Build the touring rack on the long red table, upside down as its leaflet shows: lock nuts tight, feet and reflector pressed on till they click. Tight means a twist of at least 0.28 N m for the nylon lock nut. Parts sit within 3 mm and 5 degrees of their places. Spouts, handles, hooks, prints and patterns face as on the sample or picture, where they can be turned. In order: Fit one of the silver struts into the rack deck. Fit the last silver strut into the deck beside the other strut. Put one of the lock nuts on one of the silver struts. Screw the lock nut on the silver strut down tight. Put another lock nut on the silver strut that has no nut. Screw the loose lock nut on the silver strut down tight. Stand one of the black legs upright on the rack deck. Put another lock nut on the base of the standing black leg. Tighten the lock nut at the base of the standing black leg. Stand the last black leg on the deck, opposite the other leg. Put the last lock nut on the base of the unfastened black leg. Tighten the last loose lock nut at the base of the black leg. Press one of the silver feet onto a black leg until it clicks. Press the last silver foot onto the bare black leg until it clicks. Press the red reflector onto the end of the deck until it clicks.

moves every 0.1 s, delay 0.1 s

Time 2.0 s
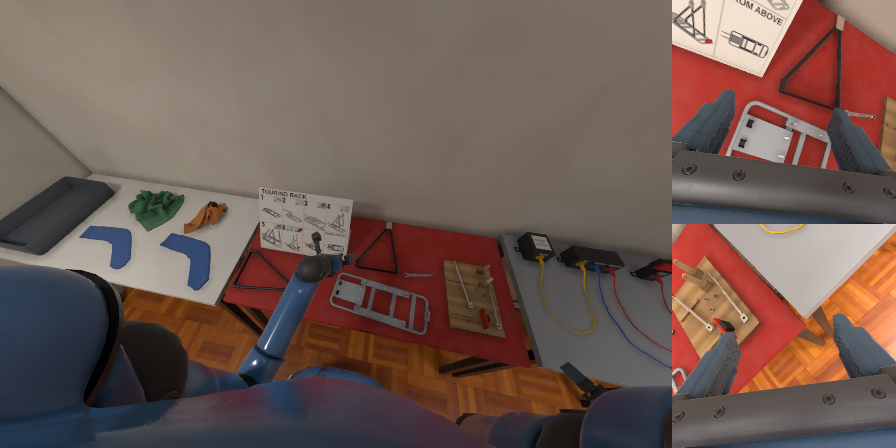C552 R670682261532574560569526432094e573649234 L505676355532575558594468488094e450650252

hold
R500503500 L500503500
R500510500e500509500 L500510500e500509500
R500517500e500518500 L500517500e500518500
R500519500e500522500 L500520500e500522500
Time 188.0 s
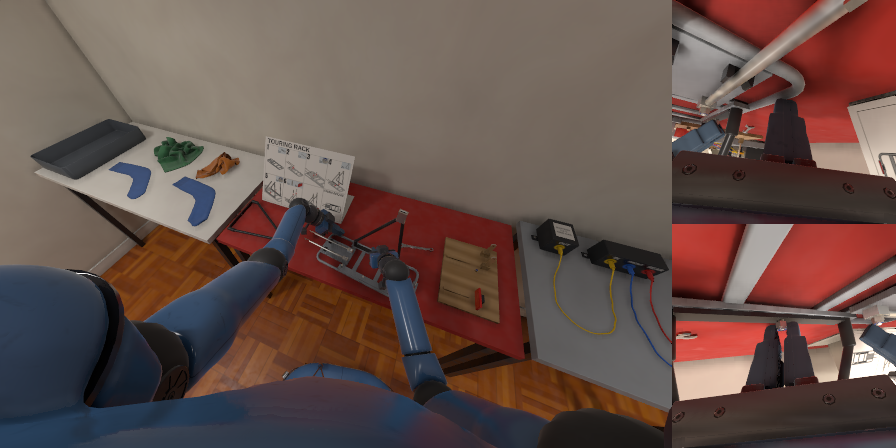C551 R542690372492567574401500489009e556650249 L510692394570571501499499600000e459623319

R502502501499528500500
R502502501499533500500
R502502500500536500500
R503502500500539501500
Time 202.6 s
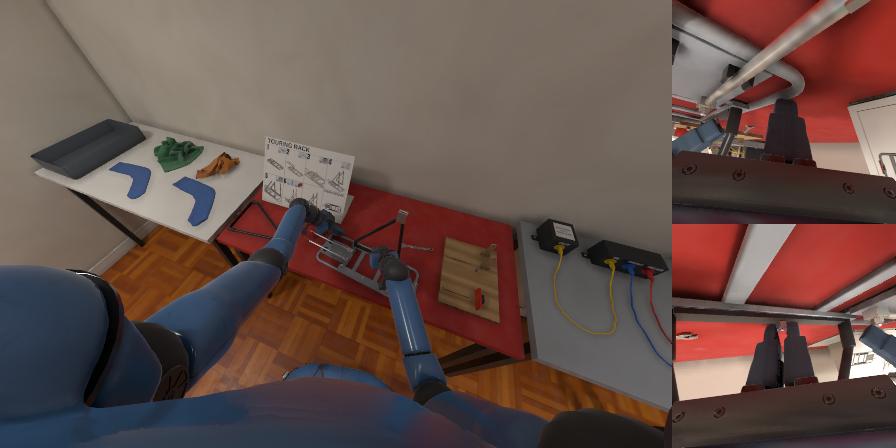C551 R542690371491567574401500488009e556650249 L510692394570571501499499600000e459623319

R501502501499517500500
R502502501499528501500
R502502500499534501500
R502502500500536500500
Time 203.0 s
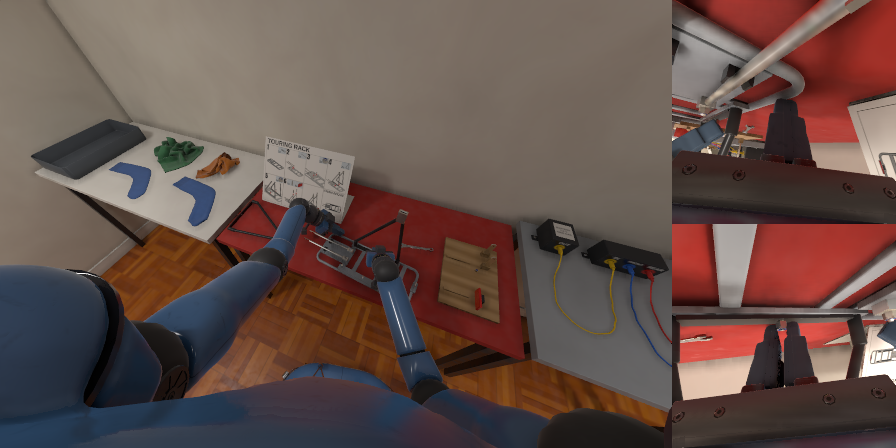C551 R543690371509567574401500512009e554649250 L510692395570571501499499600000e459623319

R502502500500539500500
R503502499500540501500
R502501499500534501500
R501501499500525500510
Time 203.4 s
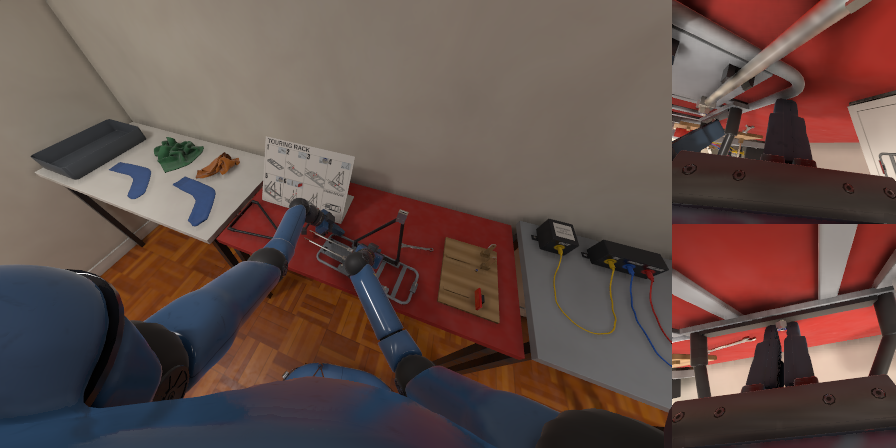C551 R544690371551567554427500568009e544644267 L510692394570571501499499600000e459623319

R501501500500514500507
hold
hold
hold
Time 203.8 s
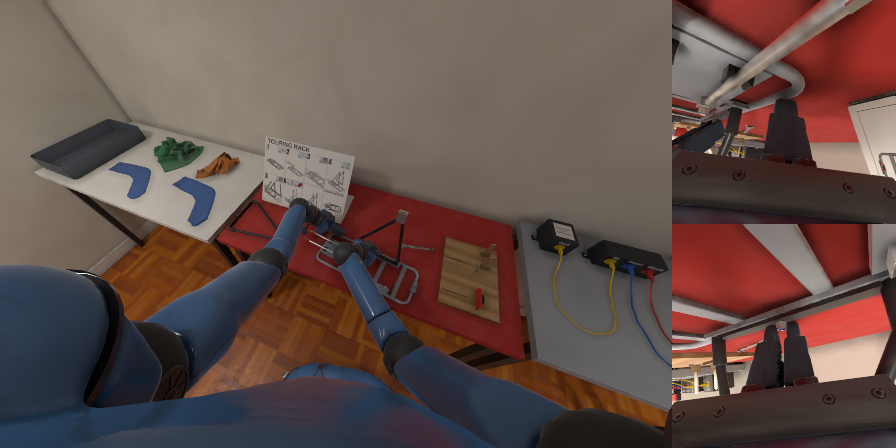C551 R545690370560566545440500580009e542642272 L510692394570571501499499600000e459623319

hold
hold
hold
R499501502499487500500
R498501503499473500500
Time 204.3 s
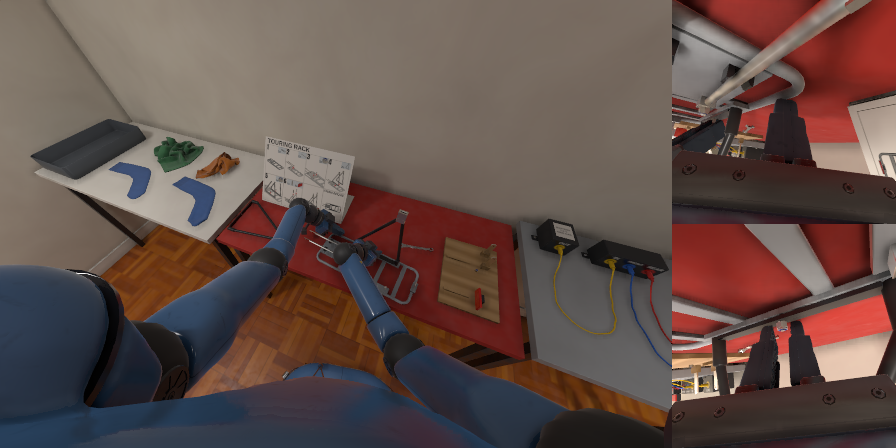C552 R544690371556567549434500575016e543643269 L510692394570571501499499600000e459623319

R498502502499464501500
R497501503500460501500
R497500503501461500500
R497500502501464500500
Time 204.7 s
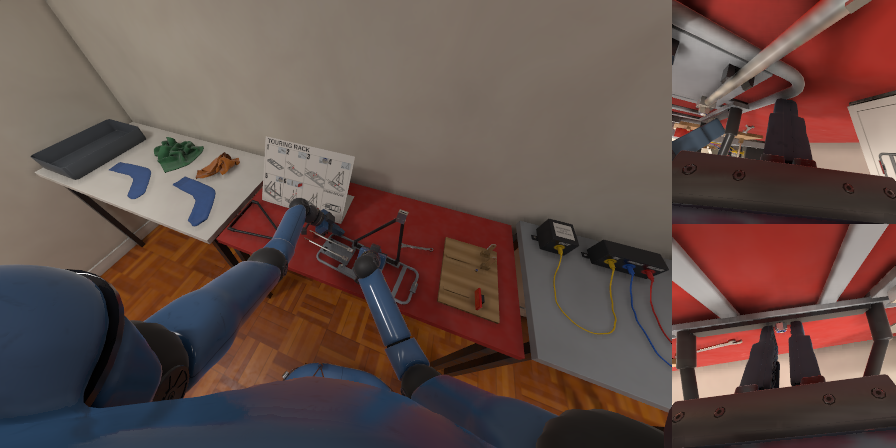C551 R543690371521568571404500529016e552649253 L510692395570571501499499600000e459623319

R497500501500468500500
R498500501500473499500
R499501501501482499484
R499501501500492500500
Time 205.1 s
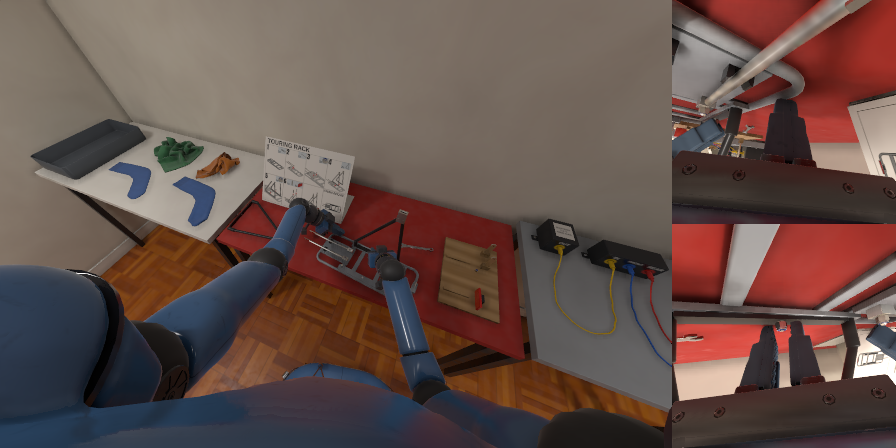C551 R542690371494567574400500492016e555650249 L510692394570571501499499600000e459623319

hold
hold
R499501501500500500500
hold
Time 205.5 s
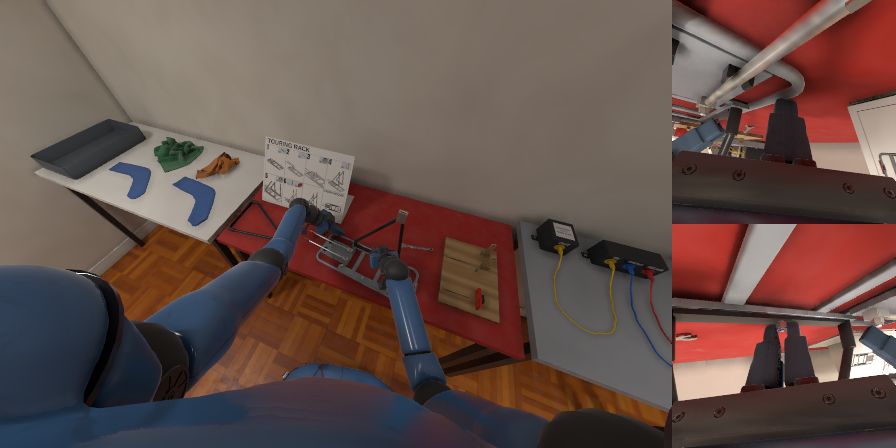C551 R542690371491567573401500488009e556650249 L510692394570571501499499600000e459623319

R500501501500507500500
R501501501500519500500
R501501501499528500500
R502501500499533500500
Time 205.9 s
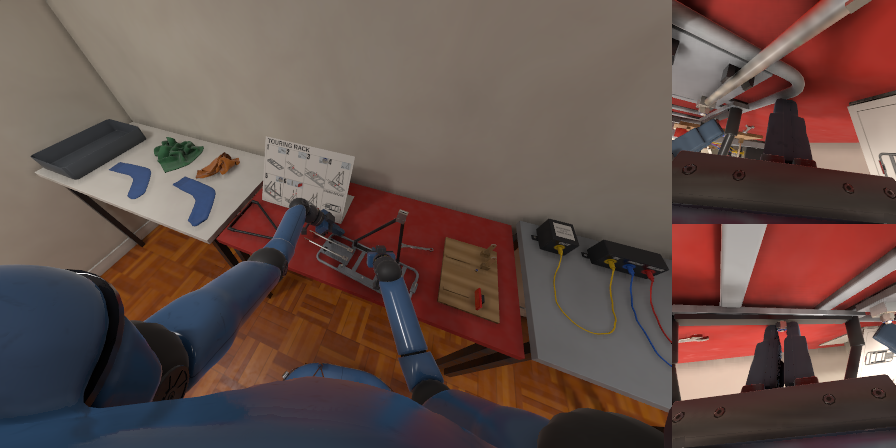C551 R543690371510567573401500513009e554649251 L510692394570571501499499600000e459623319

R502501500500536500500
R502501500500540500500
R502501500500540501500
R501501499501533501500
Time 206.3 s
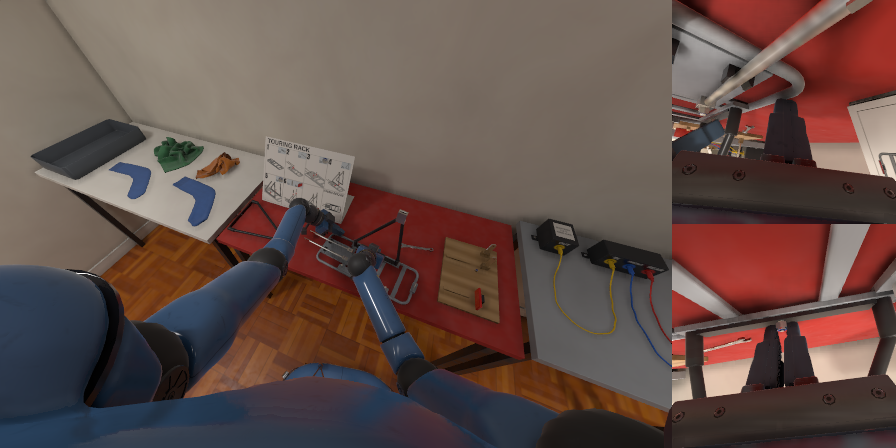C551 R544690371544567559419501559009e548647260 L510692395570571501499499600000e459623319

R501500500500524500510
R500500500500513500507
hold
hold
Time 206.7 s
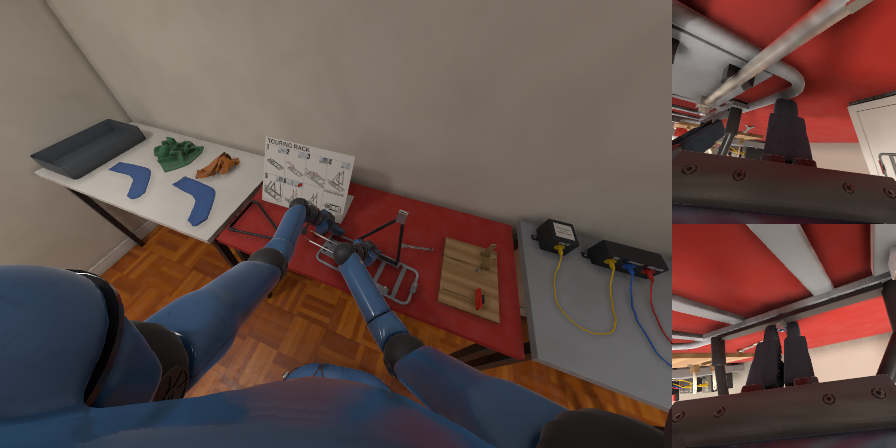C552 R544690370559567545440500580013e541642272 L510692394570571501499499600000e459623319

hold
hold
R500501501500497500500
R500501502500486500500
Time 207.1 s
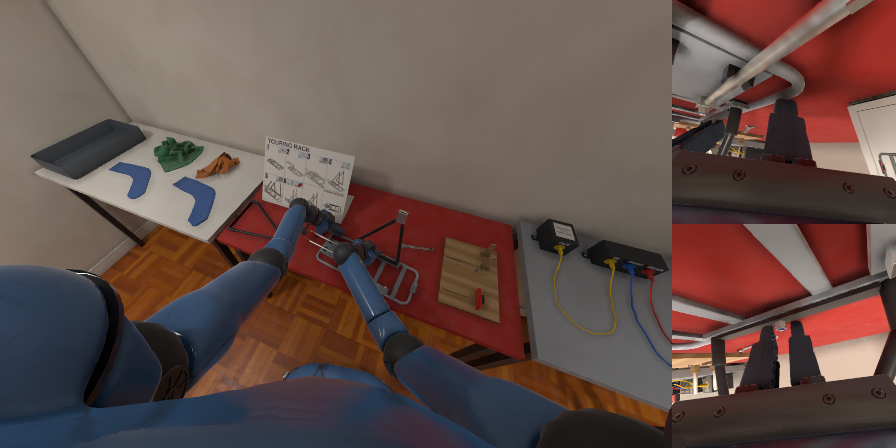C551 R544690370559567545439500579016e541642272 L510692394570571501499499600000e459623319

R499502503499474500500
R498502502499465500500
R498501502500460501500
R498500502500462500500
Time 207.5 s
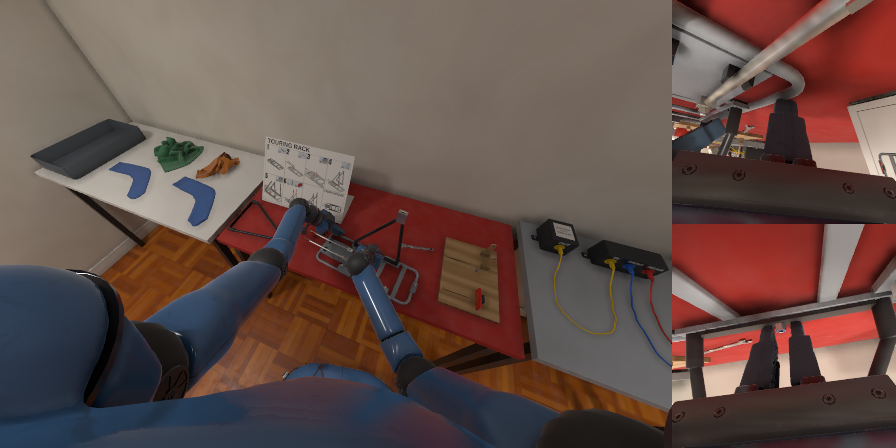C551 R543690371535568565412500548016e548647260 L510692394570571501499499600000e459623319

R497500502501465500500
R497501502501469500500
R498501501500474500500
R498500501500482500484
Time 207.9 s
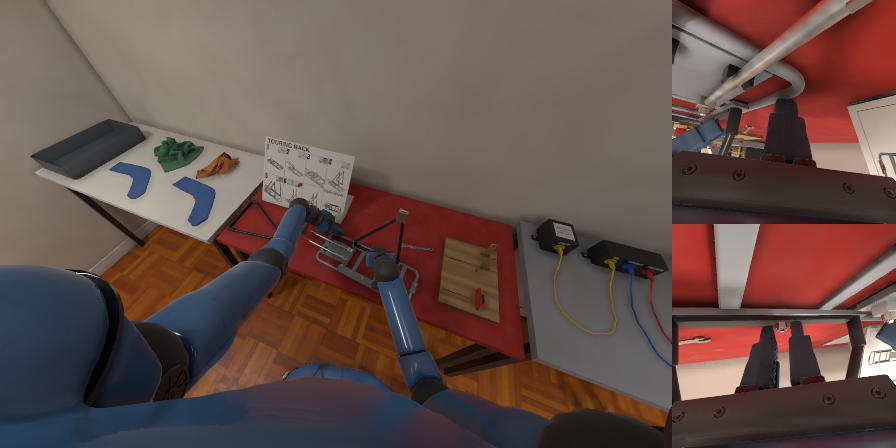C551 R542690371496567574400500495016e555650249 L510692394570571501499499600000e459623319

R499500501
R500501501500498499500
hold
hold
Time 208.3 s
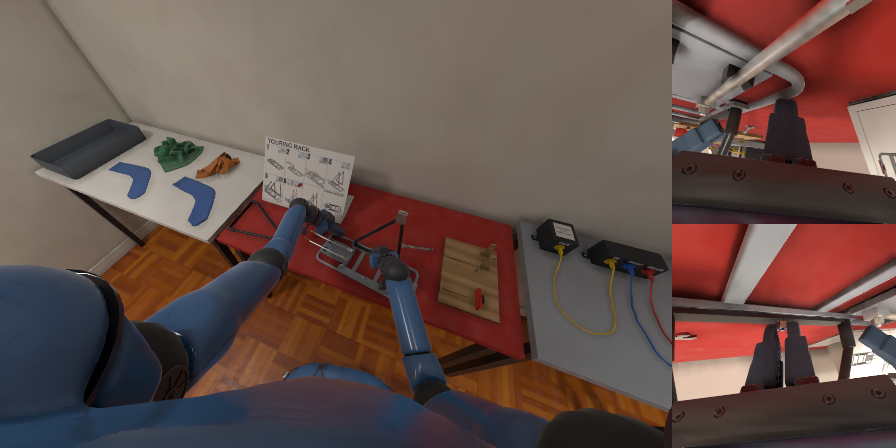C551 R542690371491567574401500488009e556650249 L510692394570571501499499600000e459623319

hold
R500501501499507500500
R501502500499519500500
R502502500499529500500
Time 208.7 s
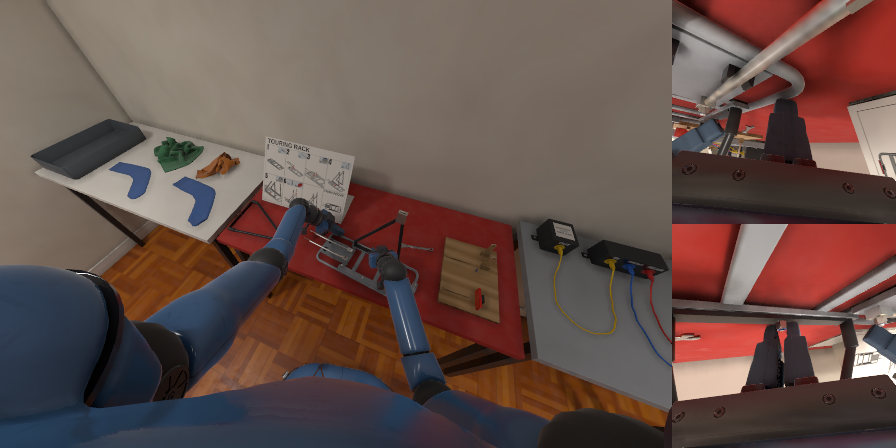C551 R543690371501567574400500501009e555650249 L510692394570571501499499600000e459623319

R502502500499534500500
R502502500500536501500
R502502500500539501500
R502502499500540501500
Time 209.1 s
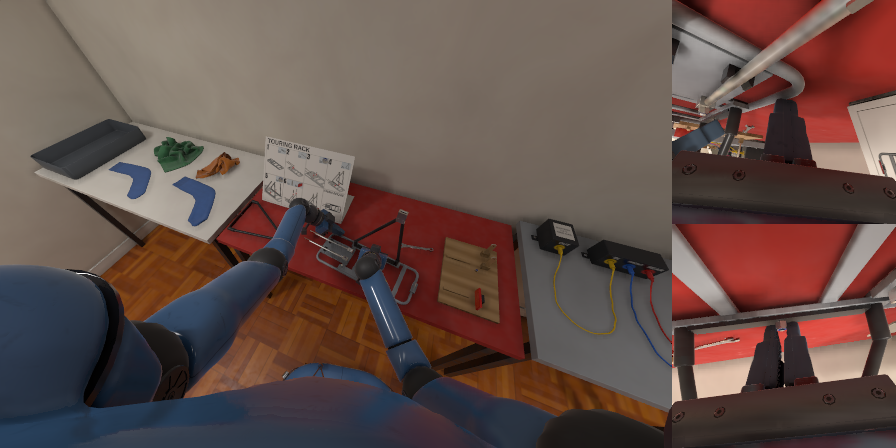C551 R544690371539567563415500553009e548647260 L510692395570571501499499600000e459623319

R501501499500533500500
R500501499500524500500
R500501500500513501500
hold
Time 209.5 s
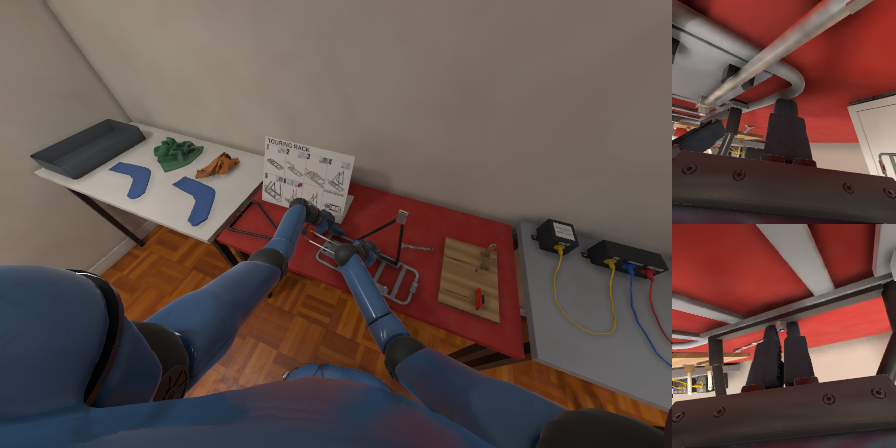C552 R545690370559567545439500579009e542643270 L510692394570571501499499600000e459623319

hold
R499500501500500500510
R499500501500500500507
hold
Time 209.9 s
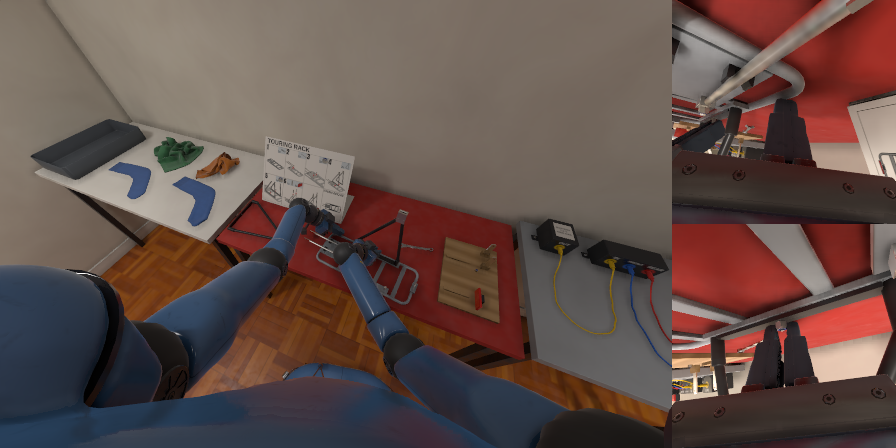C551 R544690370559567545440500580009e541642272 L510692394570571501499499600000e459623319

hold
hold
R500501501500491500500
R499502502500479500500
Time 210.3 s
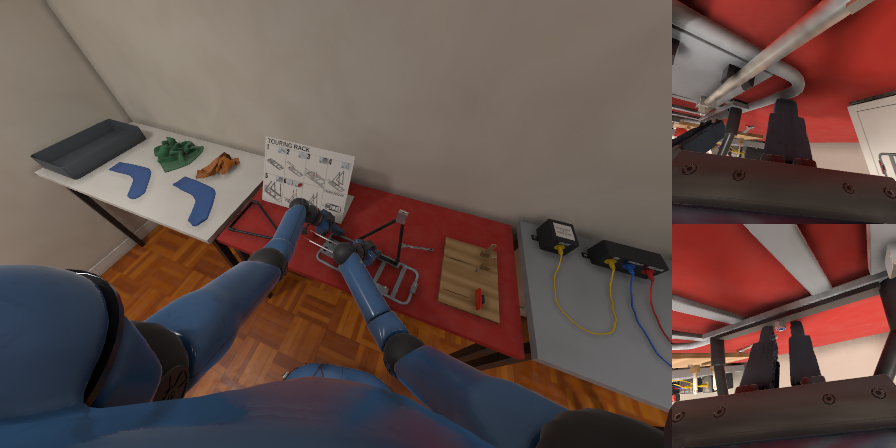C551 R544690371558567546438500579016e541642272 L510692394570571501499499600000e459623319

R499502502499468501500
R498501503499461501500
R497501502500460500500
R497501502501463500500
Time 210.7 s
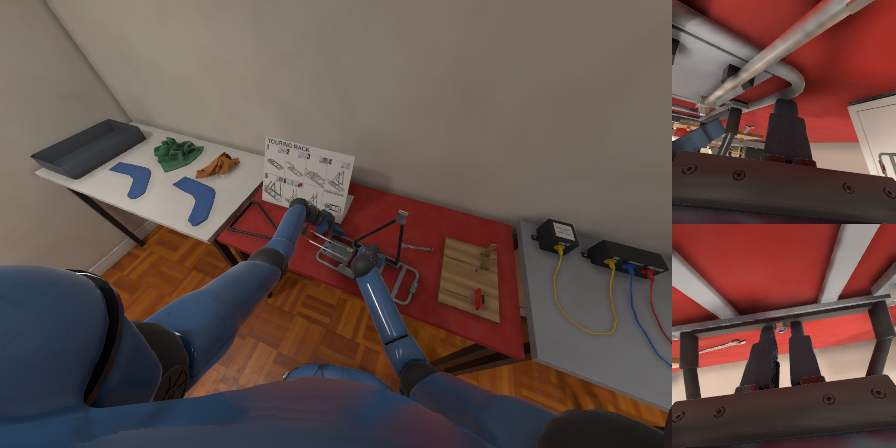C551 R543690371524568569405500533016e552649254 L510692395570571501499499600000e459623319

R498500502501467500500
R498500501501472499500
R498500501500478499484
R499501501500488500500
